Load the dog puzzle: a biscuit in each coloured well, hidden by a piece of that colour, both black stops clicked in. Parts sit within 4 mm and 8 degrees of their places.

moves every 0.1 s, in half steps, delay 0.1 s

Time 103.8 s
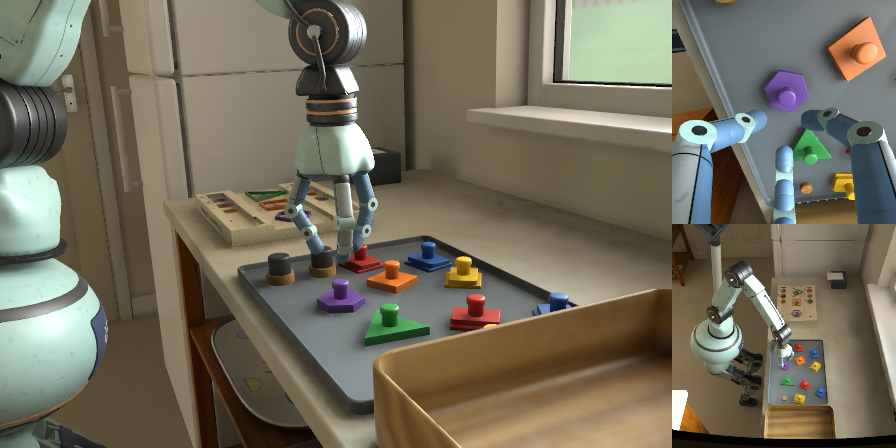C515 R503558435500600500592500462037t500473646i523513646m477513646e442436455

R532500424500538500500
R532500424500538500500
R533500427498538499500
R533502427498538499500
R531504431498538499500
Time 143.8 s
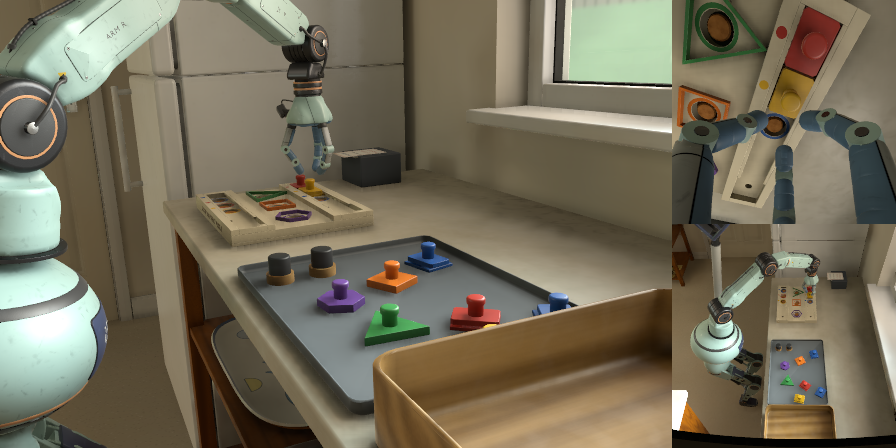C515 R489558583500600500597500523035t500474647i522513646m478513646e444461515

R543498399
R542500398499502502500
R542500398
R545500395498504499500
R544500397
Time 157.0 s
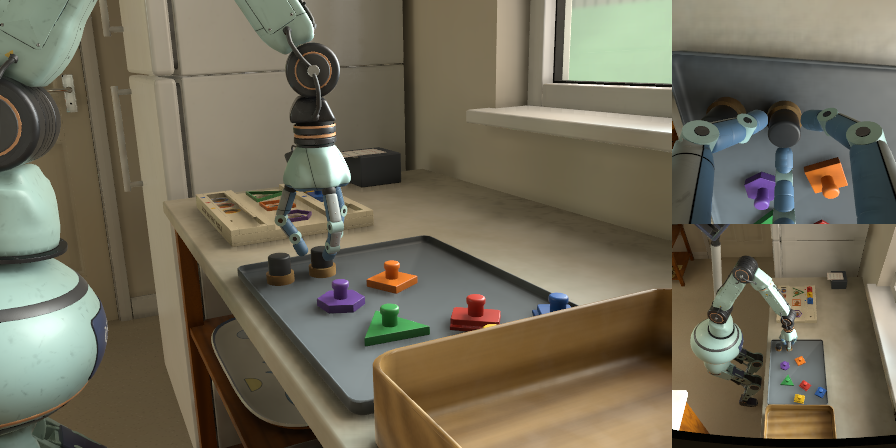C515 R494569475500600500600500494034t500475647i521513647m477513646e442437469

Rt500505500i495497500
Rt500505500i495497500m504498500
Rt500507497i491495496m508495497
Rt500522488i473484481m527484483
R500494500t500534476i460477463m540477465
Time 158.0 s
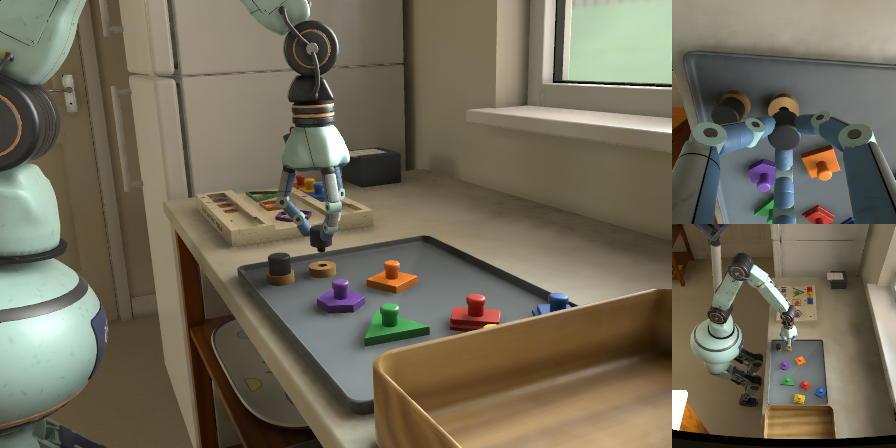C515 R494558477500600500600500494023t500482645i516510646m481511646e434433469

R512466585
R513484598
R515494603
R515498608
R514500610
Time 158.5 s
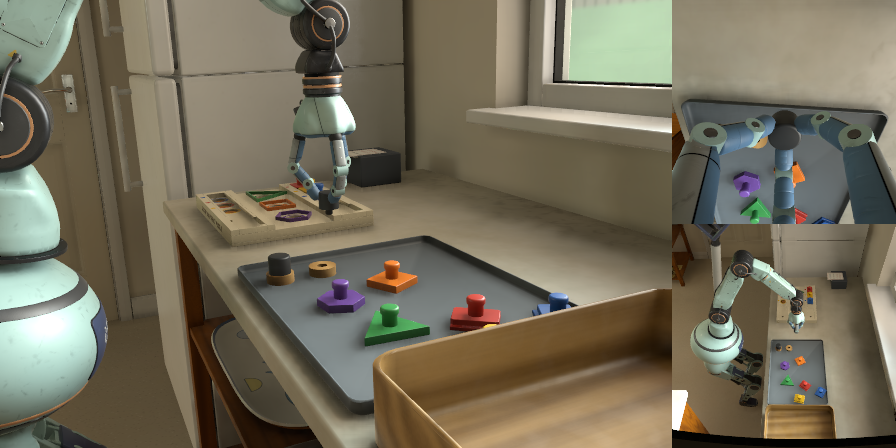C515 R498553504500600500600500494023t500482645i516510646m481511646e436435476

R513500607
R515500608
R515500608m543476459
R515504603
R513508598
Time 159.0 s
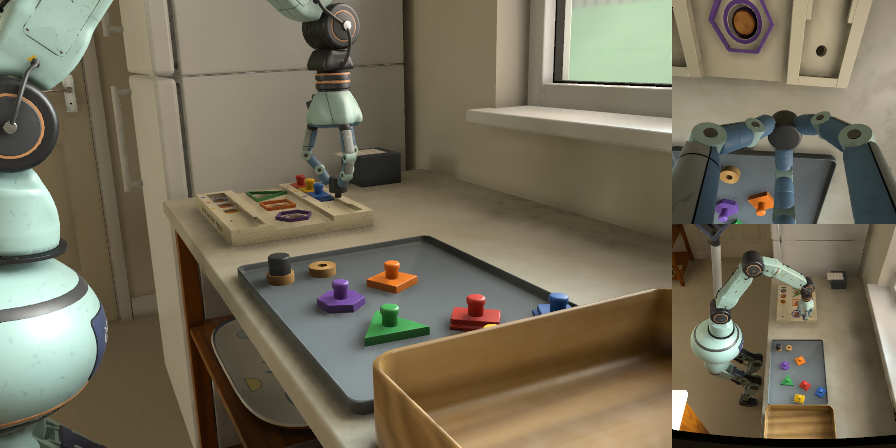C515 R501553533500600500600500494023t500483645i516510646m481511646e443443489

R511518582
R509530559
R506536536
R502530514
R499520502
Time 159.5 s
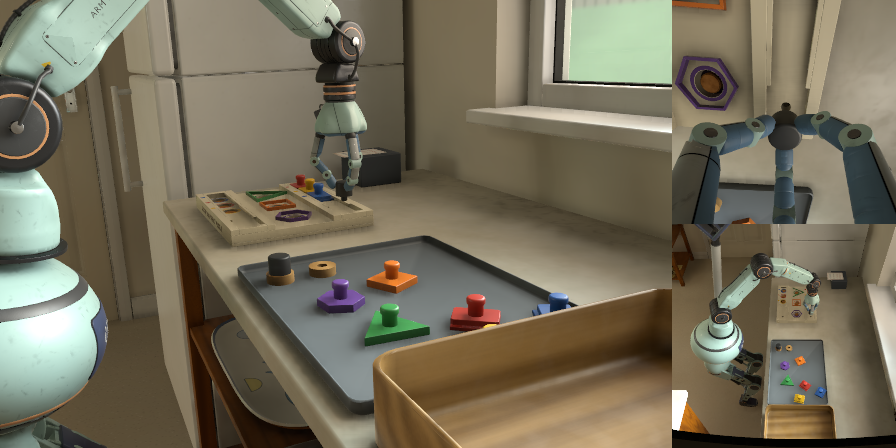C515 R503560547500600500600500494023t500483645i516510646m481511646e448452498

hold
R500502500
hold
hold
R501506498
R503516499
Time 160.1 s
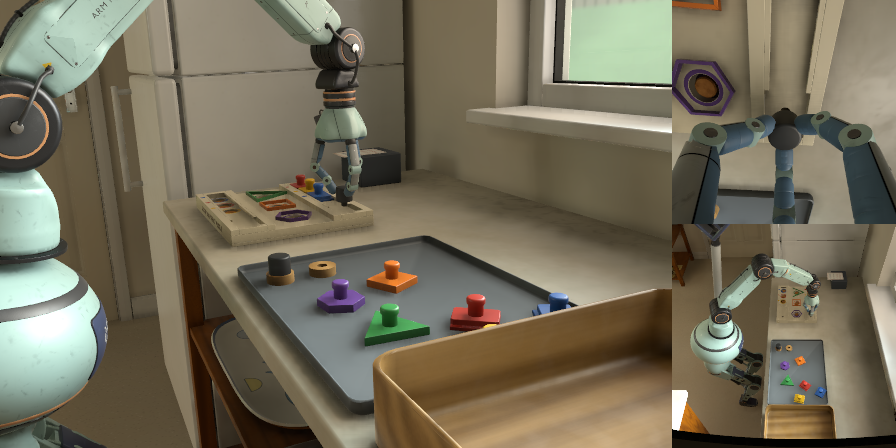C515 R503562547500600500600500494023t500483645i516510646m481511646e448452498

R502524501
R502526501
R500524500
R500518500
hold
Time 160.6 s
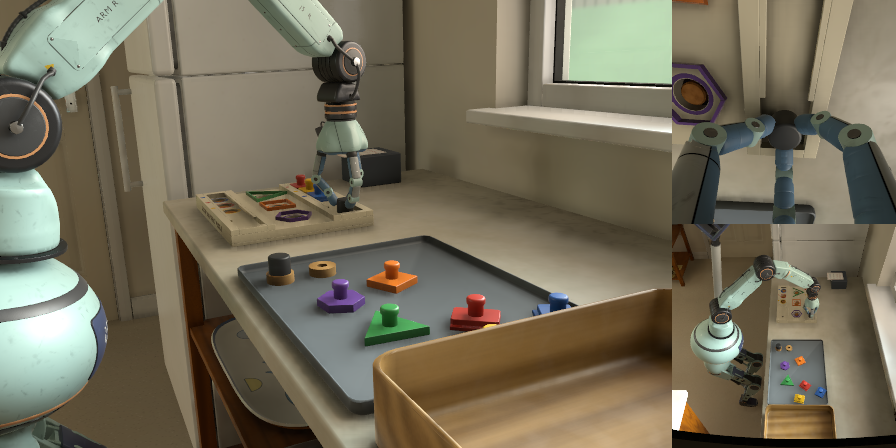C515 R503568547500600501600500494023t500482645i516510646m481511645e450455500

hold
R503512499
R501518498
R501524498t499534476i459476460m543477460
R501532498t500534475m542476462
R503536499
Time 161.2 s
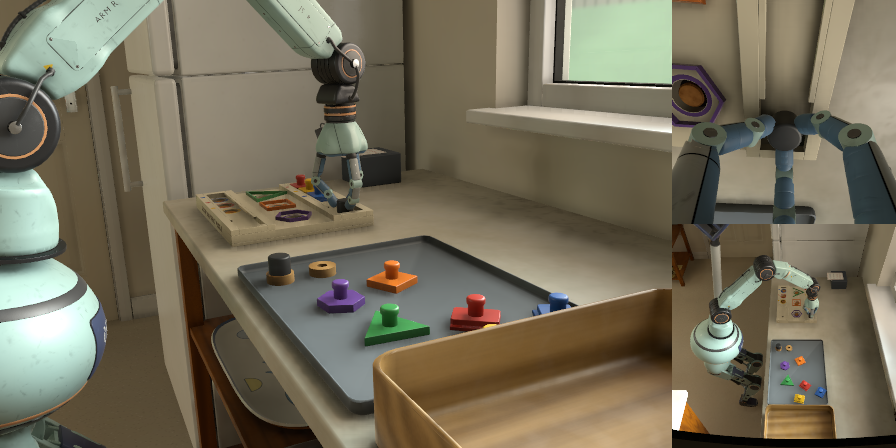C515 R503568547500600501600500494023t500482645i516510645m481511645e451455500

R503538499
R501540498
hold
hold
R501528498
R501516498
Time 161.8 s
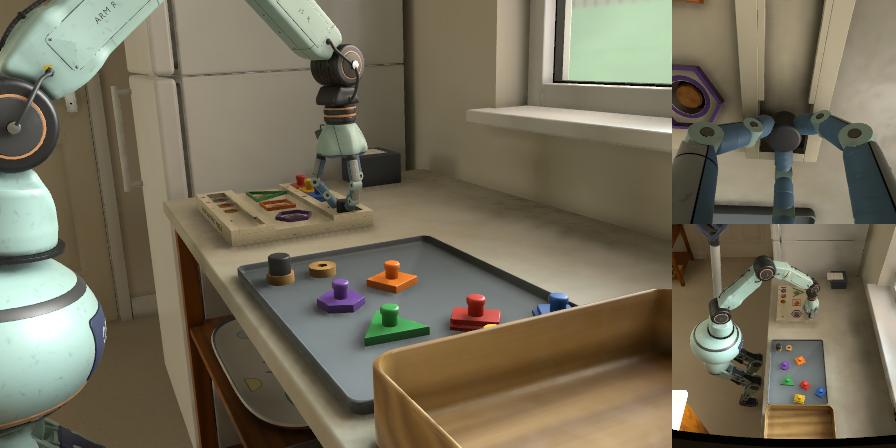C515 R503569547501600501600499494023t500482644i516509645m481510644e451455500

R501506498
R501498498
R501496498
hold
hold
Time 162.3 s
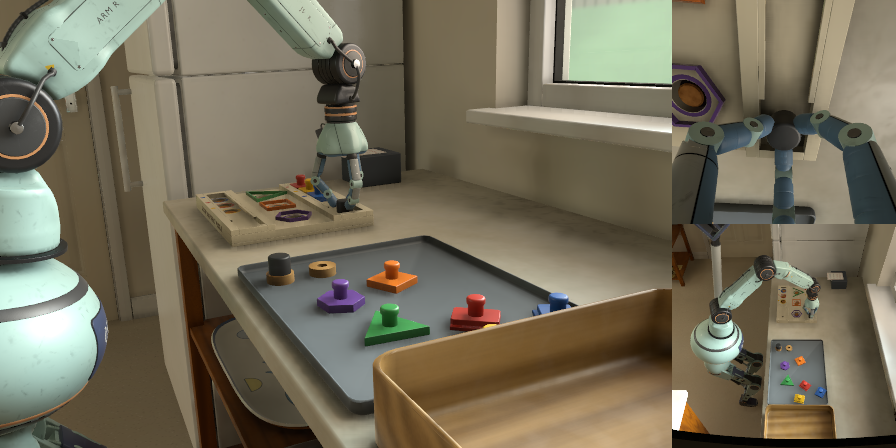C515 R503568547500600500600500494023t500481645i516509645m481510645e450455500

Rt500519490i475486484m525486485
Rt500499500i499500500m501500500
Rt500498500i501501500m499501500
Rt500496500i503502500m497502500
Rt500495500i506504500m495503500
R500500500t500493501i507505500m494504501
Rm497502501
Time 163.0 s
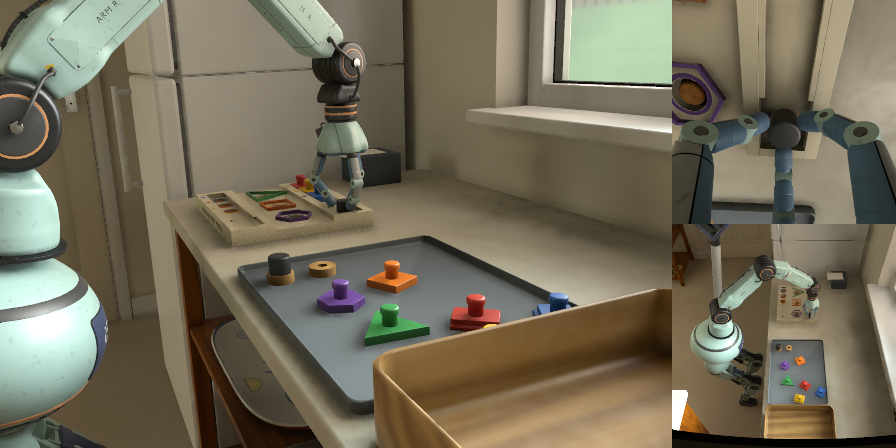C515 R503568547500600500600500494037t500474645i523513646m476513646e450455500

hold
R500494500i501501501
R500484500
R503468493
R512452479m500501500
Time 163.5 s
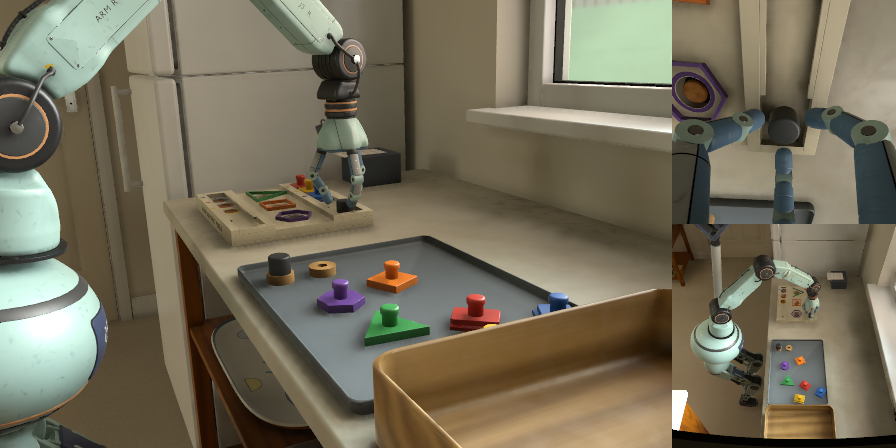C515 R503564547500600500600500494042t500471646i526515647m475514646e449453499

R523454453500502500500t500503499i495497498m504498499
R536470426500506500500t500516494i479488490m520489491
R544486408t500505499i492495497m507496498
R547496401497506501500t500517493i478487488m522487488
R548500399498506499500t500498502i501501502m499500502
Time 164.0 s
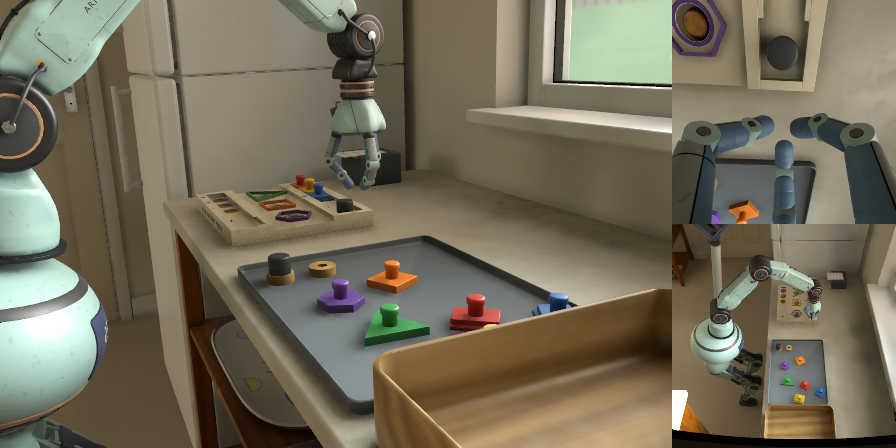C515 R513557527500600500599500490015t500481643i512507641m488507642e450448488

R547502401500506500500t500493504i510506506m490505505
R545502400500506500500i515509508
R547502401498506499500t500493503
R548500399498506499500
R549500397498506499500
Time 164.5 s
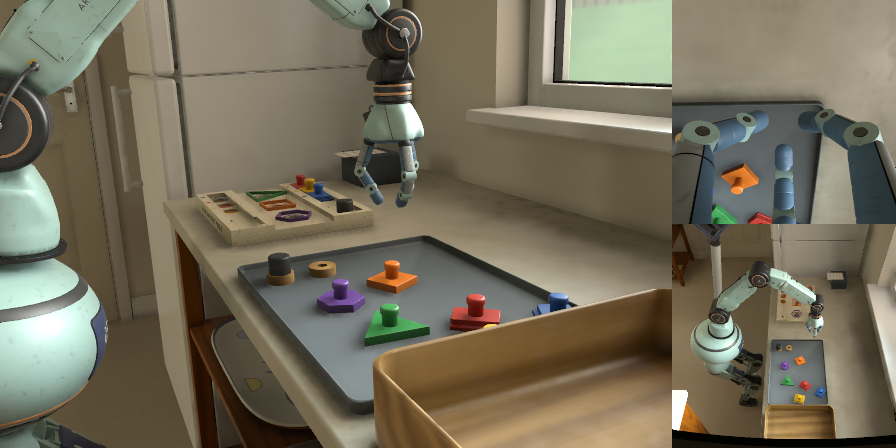C515 R527557499500600501599500484034t500475647i521512646m478512646e456449478

R548502399500506500500
R549502401500508500500
R547500401498506499500
R547502401498506499500
R547502401498506499500
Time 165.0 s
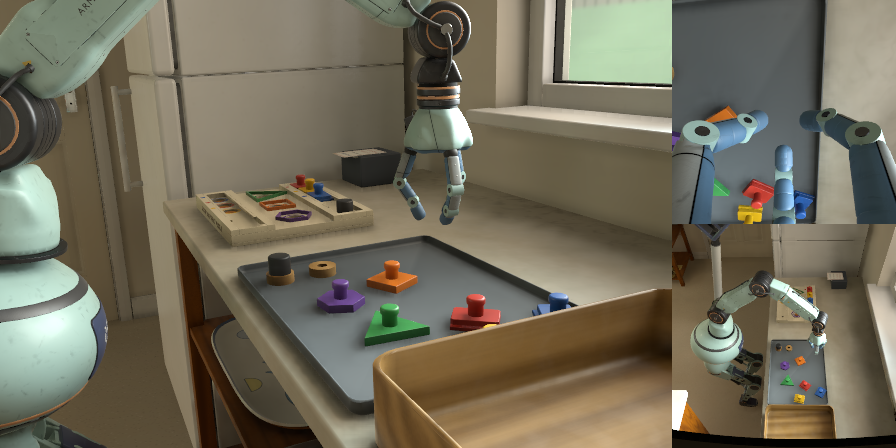C515 R540558472500600501598500479034t500474647i522513646m478512647e463454467

R548502399498506499500
R547500401500506500500
R548500399500506500500
R549504397498506499500
R550506400498506499500
